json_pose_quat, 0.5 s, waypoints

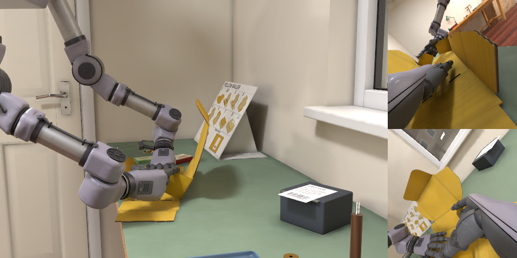R 361 -82 882, 10 99 -7, 99 -11 -13, 69, tips 15 -10 124, 26 103 125, 5 44 74, -11 40 66, -27 37 60. L 368 134 764, -1 -23 -97, 10 97 -23, 30, tips 56 -104 74, 30 -143 97, 5 -155 100, -20 -145 98, -44 -122 86. Base. Camera 367 -1242 1180, 8 98 -16, 100 -9 -1
{"right": {"position": [0.361, -0.082, 0.882], "rotation": [0.491, -0.573, -0.454, -0.473], "gripper": 0.069, "thumb": [0.015, -0.010, 0.124], "index": [0.026, 0.103, 0.125], "middle": [0.005, 0.044, 0.074], "ring": [-0.011, 0.040, 0.066], "little": [-0.027, 0.037, 0.060]}, "left": {"position": [0.368, 0.134, 0.764], "rotation": [0.002, 0.052, 0.992, -0.118], "gripper": 0.030, "thumb": [0.056, -0.104, 0.074], "index": [0.030, -0.143, 0.097], "middle": [0.005, -0.155, 0.100], "ring": [-0.020, -0.145, 0.098], "little": [-0.044, -0.122, 0.086]}, "base": [0.000, 0.000, 0.000]}

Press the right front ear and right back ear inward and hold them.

{"right": {"position": [0.357, -0.081, 0.876], "rotation": [0.471, -0.556, -0.474, -0.494], "gripper": 0.051, "thumb": [0.015, 0.005, 0.126], "index": [0.024, 0.089, 0.128], "middle": [0.005, 0.044, 0.071], "ring": [-0.011, 0.040, 0.063], "little": [-0.027, 0.037, 0.057]}, "left": {"position": [0.366, 0.144, 0.749], "rotation": [-0.003, 0.051, 0.996, -0.072], "gripper": 0.015, "thumb": [0.055, -0.104, 0.074], "index": [0.028, -0.132, 0.107], "middle": [0.005, -0.125, 0.124], "ring": [-0.019, -0.141, 0.102]}, "base": [0.001, 0.000, 0.000]}
